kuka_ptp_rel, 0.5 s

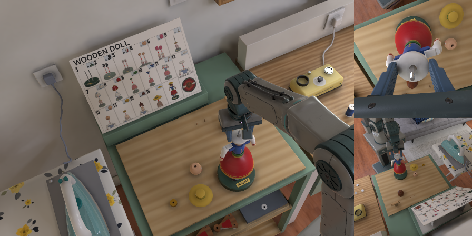R joints -14 8 -23 114 3 59 16, 459 -56 280, -1 -1 -100, 46 89 -1, 48. Torso joints 492. Camera 71 355 1201, 50 -28 -82, -60 -79 -10

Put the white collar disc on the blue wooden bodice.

PTP_REL {A1 0.35, A2 1.18, A3 0.16, A4 1.82, A5 0.66, A6 -2.92, A7 -0.65}
GRIP(45.0)
